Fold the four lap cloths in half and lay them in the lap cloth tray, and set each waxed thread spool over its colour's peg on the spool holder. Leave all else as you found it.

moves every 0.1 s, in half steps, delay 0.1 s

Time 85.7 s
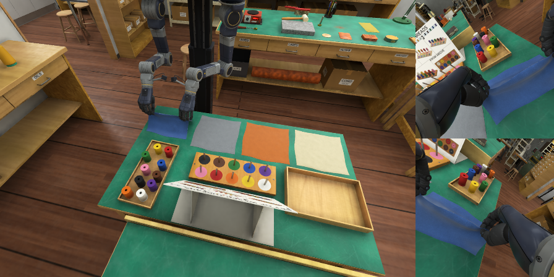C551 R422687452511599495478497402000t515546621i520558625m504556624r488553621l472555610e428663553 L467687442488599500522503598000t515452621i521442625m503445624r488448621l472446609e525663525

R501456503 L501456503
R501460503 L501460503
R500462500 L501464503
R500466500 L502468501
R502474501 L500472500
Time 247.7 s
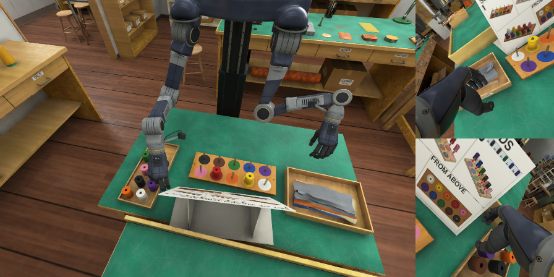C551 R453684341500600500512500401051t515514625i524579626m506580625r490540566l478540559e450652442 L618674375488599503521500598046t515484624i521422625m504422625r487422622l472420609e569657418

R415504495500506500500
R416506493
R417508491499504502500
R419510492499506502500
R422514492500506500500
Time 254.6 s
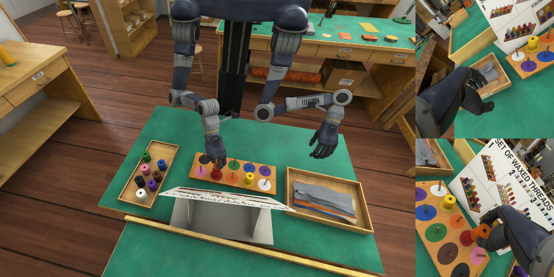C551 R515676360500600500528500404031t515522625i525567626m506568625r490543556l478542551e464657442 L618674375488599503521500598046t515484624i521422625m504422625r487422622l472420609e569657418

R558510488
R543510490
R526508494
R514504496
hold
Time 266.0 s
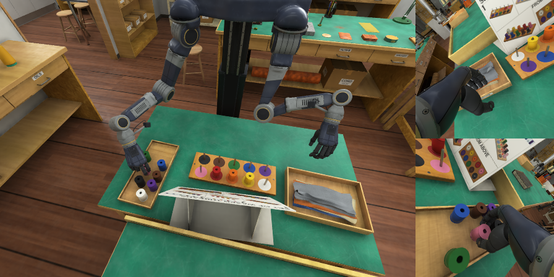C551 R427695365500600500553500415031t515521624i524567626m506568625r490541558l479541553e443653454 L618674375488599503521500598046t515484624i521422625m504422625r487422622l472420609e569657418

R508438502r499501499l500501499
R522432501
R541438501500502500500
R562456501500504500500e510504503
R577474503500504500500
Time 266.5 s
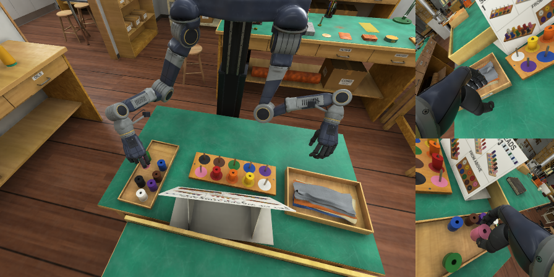C551 R433679365500600499552499415031t515521624i524567626m506568625r490542557l478542552e444653453 L618673375488599503521500598046t515484624i521422625m504422625r487422622l472420609e569657418

R582482502500504500500t501511498r500501499
R585490501501504498500t502512498i499493498
R585496501501504498500i499492498m500496499
R582498502500506500500
R582498502
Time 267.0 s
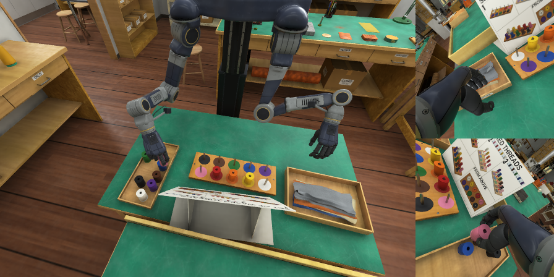C551 R457676365500600500548500412031t515521624i524567626m506568625r490542556l478542551e452657455 L618674375488599503521500598046t515484624i521422625m504422625r487422622l472420609e569657418

R582498502500504500500
R582498502500506500500
R582500502
R582500502500504500500
R575504502
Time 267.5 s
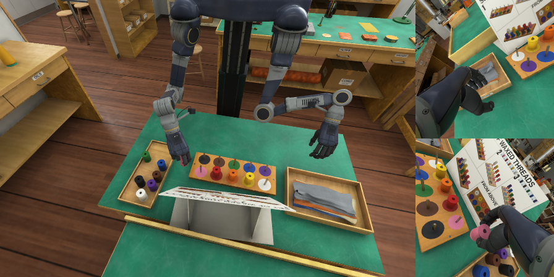C551 R477676364500600500545500411031t515521624i524567626m506567625r490542556l478542551e457659455 L618674375488599503521500598046t515484624i521422625m504422625r487422622l472420609e569657418

R561510503498502499500
R545512503
R529508503
R517504503
R506502501
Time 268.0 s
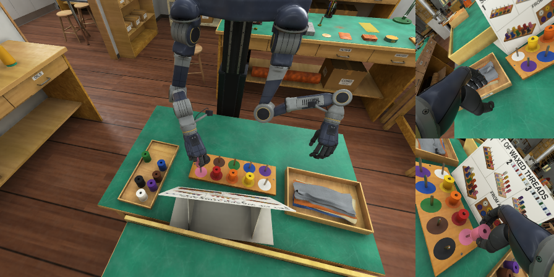C551 R493678365500600500543500410031t515521624i524567626m506567625r490542556l478542551e461660455 L618674375488599503521500598046t515484624i521422625m504422625r487422622l472420609e569657418

hold
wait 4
R498498503
hold
hold
hold
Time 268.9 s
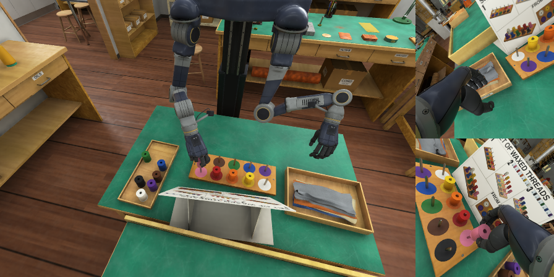C551 R494679365500600500543500410031t515521624i524567626m506567625r490542556l478542551e461660455 L618674375488599503521500598046t515484624i521422625m504422625r487422622l472420609e569657418

R499502502
R498504503
R498506503
R499508502e493500500
R499510502
R497512501
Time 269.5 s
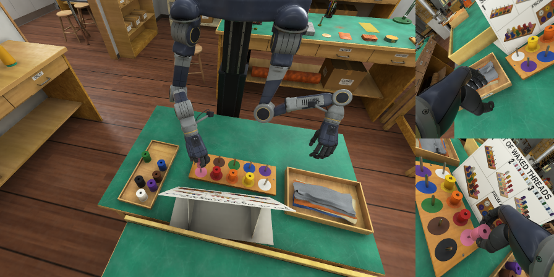C551 R493680365500600500543500410031t515521624i524567626m506567625r490542556l478542551e461660456 L618674375488599503521500598046t515484624i521422625m504422625r487422622l472420609e569657418

R499516502
R499518502
R501520503
R500524504
R498528503
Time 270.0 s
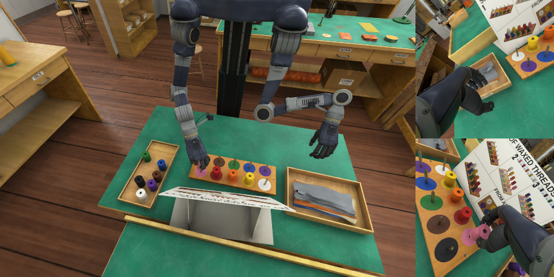C551 R493686365500600500543500410031t515521624i524567626m506567625r490542556l478542551e462661458 L618674375488599503521500598046t515484624i521422625m504422625r487422622l472420609e569657418

R499528502
R499526502
R499522502
R499516502
R501512503
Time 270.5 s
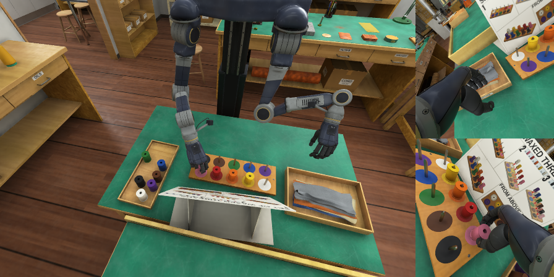C551 R493693365500600500543500410031t515521624i524567626m506567625r490542556l478542551e464661460 L618674375488599503521500598046t515484624i521422625m504422625r487422622l472420609e569657418

R501508503
hold
R499500502
hold
hold
Rt501509499i499494499m500497499
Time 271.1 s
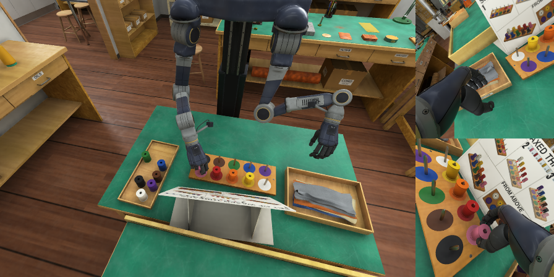C551 R493695365500600500543500410031t515521624i524567626m506567625r490542556l478542551e464662461 L618674375488599503521500598046t515484624i521422625m504422625r487422622l472420609e569657418

Rt500503500i500498500m500499500
Rt500499500i500501500m500501500
Rt500498500i500502500m500502500
Rt500497500i500503500m500504500
Rt500496500i500504500m500505500
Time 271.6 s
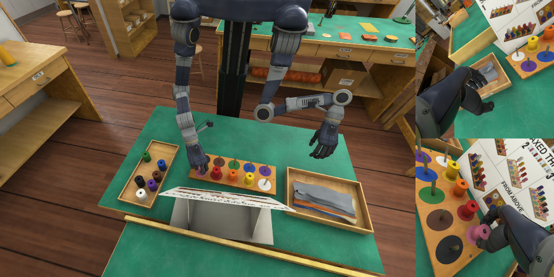C551 R493695365500600500543500410035t515519625i524569626m507569625r490542556l478542551e464662461 L618674375488599503521500598046t515484624i521422625m504422625r487422622l472420609e569657418

Rt500494500i500511500m500509500r500500503l500498503
Rt500497500r500499504l500499503
Rm500505500r500500505l501498505
Ri499501499r500500504l500500503
Rr500500503l500500503
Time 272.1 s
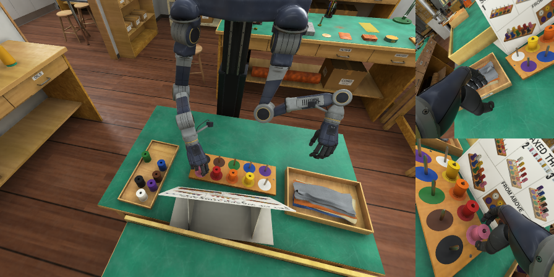C551 R493695365500600500543500410050t514514625i524580626m507579625r490542561l478540556e464662461 L618674375488599503521500598046t515484624i521422625m504422625r487422622l472420609e569657418

Rr500500502l500500502
Rr500500502
Rl501500501
Rl501500501
Rr500499501
Rl500499501
R499498502r500499501
R499486502r500499501
R498472503
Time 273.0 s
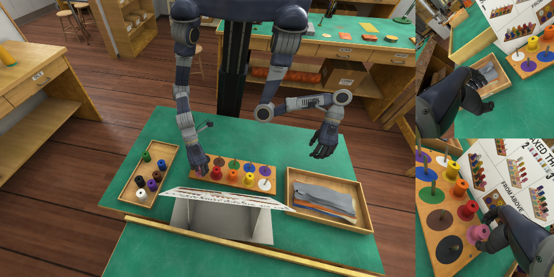C551 R493694365500600500543500410049t514514625i523579625m507579625r490541565l478539559e464662461 L618674375488599503521500598046t515484624i521422625m504422625r487422622l472420609e569657418

R492460502500502500500
R480454502500504500500
R454460503500508500500
R429472503500512500500
R419486497500514500500
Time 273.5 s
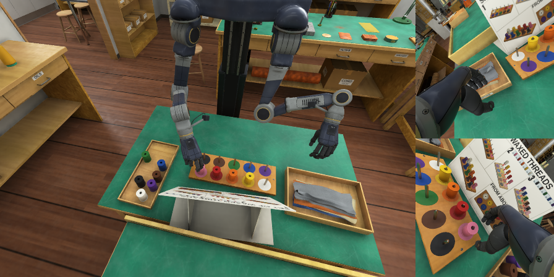C551 R483684365500600499537499407049t515514625i523579625m507579625r490540566l478539560e462661460 L618674375488599503521500598046t515484624i521422625m504422625r487422622l472420609e569657418

R417494491500516500500
R418496485502518501500
R420496479500518500500
R422498471500518500500
R425498466500518500500e462484473
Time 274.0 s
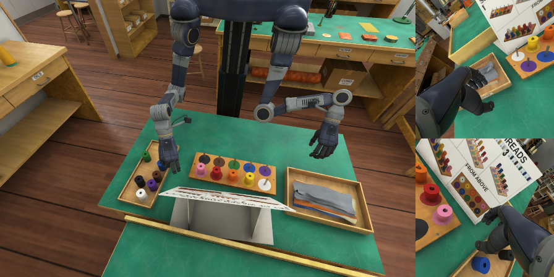C551 R463683360500600500523500403049t515514625i523579625m507579625r490540566l478539560e459660458 L618674375488599503521500598046t515484624i521422625m504422625r487422622l472420609e569657418

R430500462500518500500
R430504457499518502500
R435506453499518502500
R438510452500518500500
R441516450498518499500
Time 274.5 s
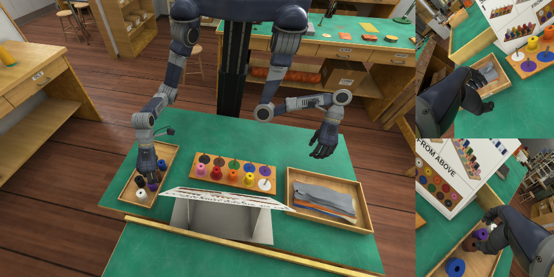C551 R442685346500600501504501400049t515514625i523579625m507579625r490540566l478539560e448653446 L618674375488599503521500598046t515484624i521422625m504422625r487422622l472420609e569657418

R445522447497516501500
R451530446499510502500
R458538453499504502500
R477536473
R492530493
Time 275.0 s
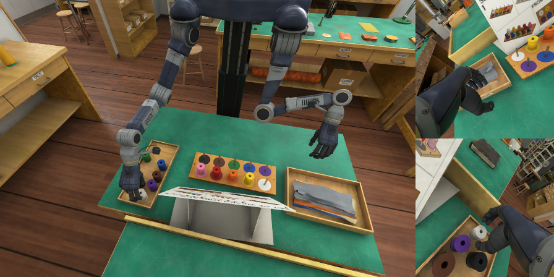C551 R429694333500600501496501400049t515514625i523579625m507579625r490540566l478539560e444646435 L618674375488599503521500598046t515484624i521422625m504422625r487422622l472420609e569657418

R501522503
R502518504
R502512501
R502508501
hold
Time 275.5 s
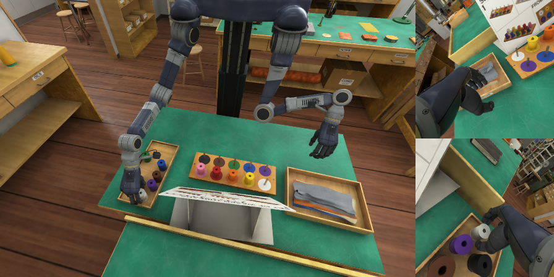C551 R429698333500600500496500400049t515514625i523579625m507579625r490540566l478539560e445646435 L618674375488599503521500598046t515484624i521422625m504422625r487422622l472420609e569657418

hold
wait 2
Rt500504500i500496500m500496500
Rt500505500m500495500
Rt500505500i500495500m500495500
Rt500505500i500496500m500495500
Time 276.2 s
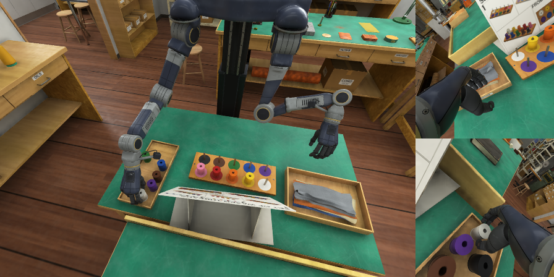C551 R429698333500600500496500400041t515519625i523575625m507574625r490540566l478539560e445647435 L618674375488599503521500598046t515484624i521422625m504422625r487422622l472420609e569657418

Rt500505500i500496500m500495500
Rt500505500i500496500m500495500
Rt500505500i500496500m500495500
Rt500500499i500496501m499500500
Ri500499500m500500499
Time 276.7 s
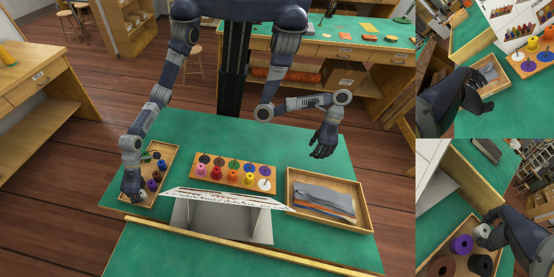C551 R429698333500600500496500400033t515522625i524570625m507570626r490540566l478539560e445647435 L618674375488599503521500598046t515484624i521422625m504422625r487422622l472420609e569657418

Rt501507499m500497499
Rt501512498i500498499m500494499r500500497l501501498
Rm500495499
Rm500494498r500500497l501501497
Ri499496499r500500497
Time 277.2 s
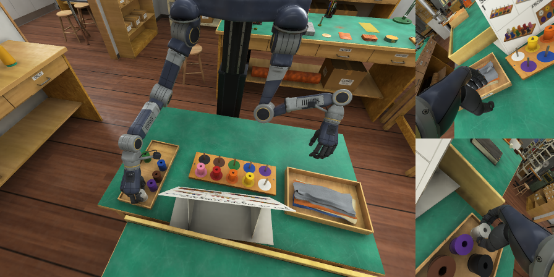C551 R429698333500600500496500400031t515524624i524570625m507570626r490540563l479540557e445647435 L618674375488599503521500598046t515484624i521422625m504422625r487422622l472420609e569657418

Rl500500498
Rr500500497l500500498
Rl500500498
Rt500510498r500501497l500501498
Rl500501498
R501498503r500501498l500501498
Rr500501498l500501498
Rt500511498m499493498l500501498
Ri500496499r500501499
